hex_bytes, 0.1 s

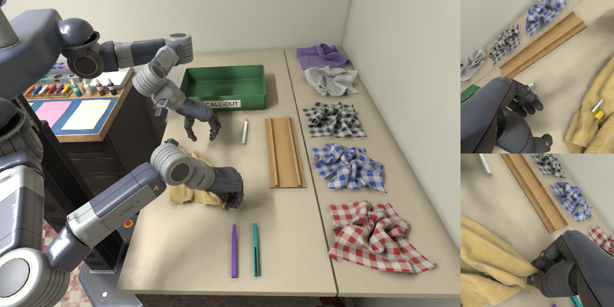R -52 607 461, 0 100 0, 87 0 49, 0, tips 15 41 125, 22 52 126, 5 47 126, -13 47 122, -28 49 110. L -124 576 676, 0 100 2, -99 0 -10, 39, tips 15 -20 124, 21 -72 125, 4 -74 125, -12 -76 122, -28 -79 109. Base. Camera 641, -5 70 72, 100 7 0

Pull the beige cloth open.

800800800800800800FFF80080080080080080080080080080080080080080080081181880C8007EE7E5A5D7FF81280080081C800800800800800800800800800800800800800
